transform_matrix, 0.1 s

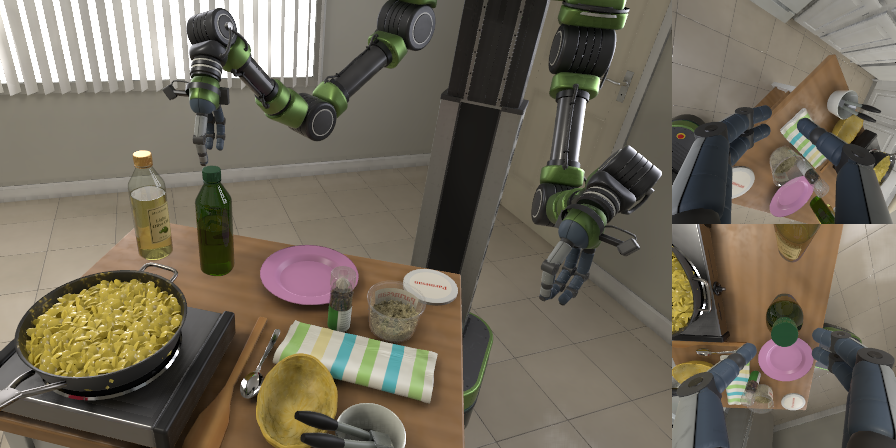R 685 -420 304, 0 0 -100, -93 -37 0, 62, tips 0 -40 146, 12 39 146, -12 39 146. L 693 287 226, 41 -10 -91, 78 -48 40, 28, tips 0 23 145, 12 -22 147, -12 -22 147. Camera 1449 206 725, -79 -34 -52, -43 90 7
right matrix: 0.375 -0.927 0.003 0.685 -0.927 -0.375 0.005 -0.420 -0.003 -0.005 -1.000 0.304; gripper: 0.062; thumb: 0.000 -0.040 0.146; index: 0.012 0.039 0.146; middle: -0.012 0.039 0.146
left matrix: 0.474 0.782 0.405 0.693 0.873 -0.476 -0.104 0.287 0.112 0.403 -0.908 0.226; gripper: 0.028; thumb: 0.000 0.023 0.145; index: 0.012 -0.022 0.147; middle: -0.012 -0.022 0.147

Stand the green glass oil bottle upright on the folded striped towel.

right matrix: 0.375 -0.927 0.003 0.683 -0.927 -0.375 0.005 -0.422 -0.003 -0.005 -1.000 0.263; index: 0.012 0.039 0.147
left matrix: 0.474 0.782 0.405 0.693 0.873 -0.476 -0.104 0.287 0.111 0.403 -0.908 0.226; thumb: 0.000 0.024 0.145; index: 0.012 -0.021 0.147
